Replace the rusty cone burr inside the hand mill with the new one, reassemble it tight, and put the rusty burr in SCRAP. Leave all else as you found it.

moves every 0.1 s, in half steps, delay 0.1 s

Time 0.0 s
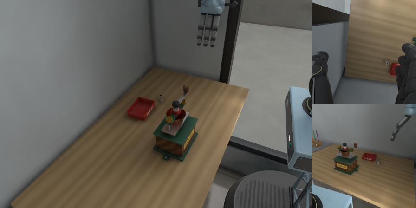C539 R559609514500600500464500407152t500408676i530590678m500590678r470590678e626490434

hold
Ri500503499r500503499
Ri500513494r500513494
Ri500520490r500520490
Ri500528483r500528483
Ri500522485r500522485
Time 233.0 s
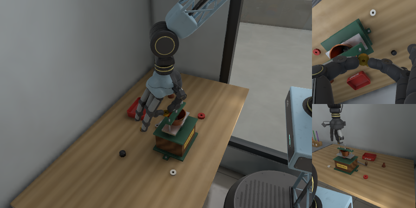C539 R504636405499600500414499450016t500478658i530598675m500518660r470596676e594494409

Rr500498501
hold
hold
hold
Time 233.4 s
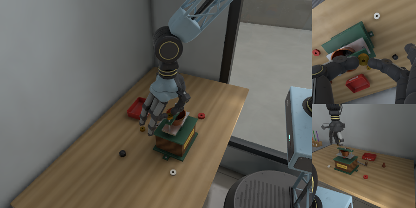C539 R505638404500600500415500448016t500478658i530595676m500518660r470595676e593495409

R500500500
R500502503
R499506504
R499510501
R500512500
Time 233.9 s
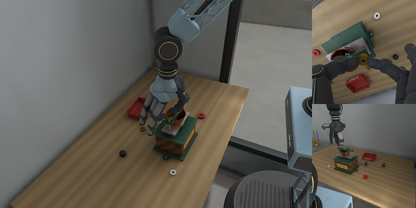C539 R505639405500600500415500448016t500478658i530595676m500518660r470594677e592495410

R500512500
R500512500
R500508500
hold
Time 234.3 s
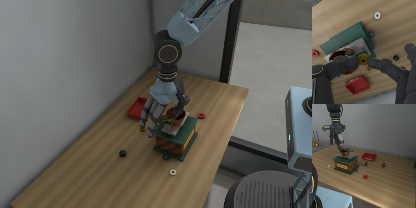C539 R505641405500600500415500448016t500478658i530595676m500518660r470594677e591496410

R500500500
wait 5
R500500500500538500500m500491497
R500500503500578500500t500507496m500490496
R500500503499600501500
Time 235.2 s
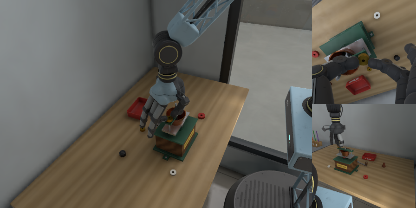C539 R505641405500600500404500471016t500478658i530595676m500518660r470594677e591495408

R501500501499600501500
R501500501500598500500
R501500501499592499500
R500500500500560500500
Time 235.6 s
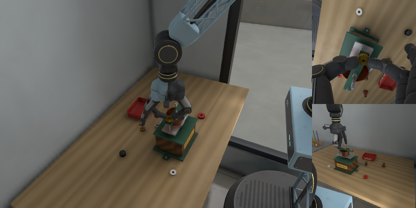C539 R505641405500600500405500530016t500478658i530595676m500518660r470594677e591495403

R500500500500526500500
hold
hold
Rt500506497m500492497
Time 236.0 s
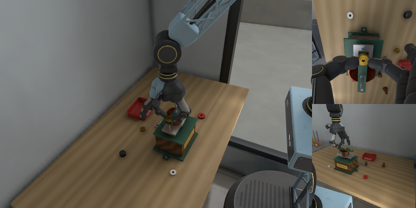C539 R505641405500600500412500548016t500478658i530595676m500518660r470594677e591495403

R500500500500498500500t500502499m500497499
Rt500499500m500501500
hold
Rt500499500
Rt500498500m500502500
Rt500496500i500513493m500505500r500514493
Rt500493500i500520489m500508500r500519490
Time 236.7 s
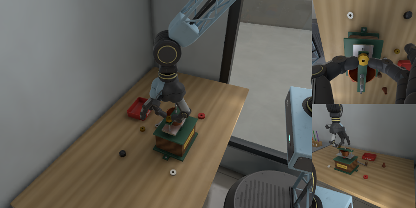C539 R505641405500600500412500547020t500476658i530597675m500520660r470597676e591495403

Rt500490500i500520488m500510500r500517490
Rt500489501i500517488m500511500r500512492
R500498500t500488505i500511491m500512504r500506495
Rt500488510i500508494m500512509r500507494
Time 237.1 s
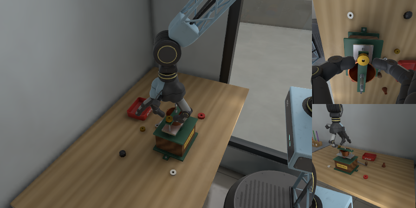C539 R505641405500600500412500547044t500465660i530620661m500532661r470614666e591495403

Rt500492508m500509509
R501498501t500496505m500505506r500506495
hold
R499498504
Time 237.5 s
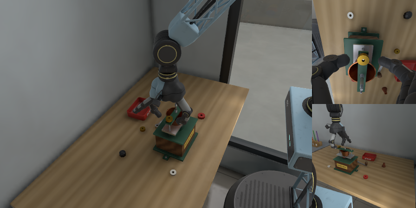C539 R505641405500600500412500547061t500457668i530624657m500542670r470615665e591495403

R488500524i500500499r500505496
R478500543r500505496
R476500524t500500499i500501499r500505496
R479500488r500505495
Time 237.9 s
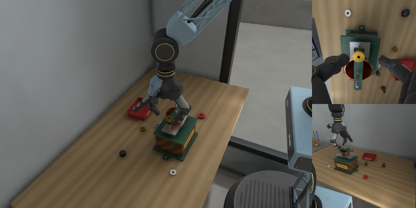C539 R501641411500600500412500547062t500457668i530621661m500542671r470620661e589496405

R478500465t500499500i500503497r500504496
R471500469t500501500i500504496r500504496
R464500485r500503497
R462500496t500504500i500503497
